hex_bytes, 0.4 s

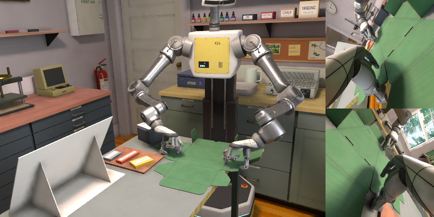R 14 625 1261, 3 90 -43, 87 -23 -44, 30, tips 14 18 122, 17 81 123, 7 47 80, -11 44 72. L 279 631 1127, -36 90 -22, 86 24 -44, 32, tips 14 -16 122, 17 -81 124, 7 -47 80, -11 -43 72. Base. Camera 637, -1 30 96, 100 5 0

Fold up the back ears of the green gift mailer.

78C8AC6DD800800800D658008008008008008008008008008008008007927506E6800800800D817FC7E97FB800800800800800800800800800800800800
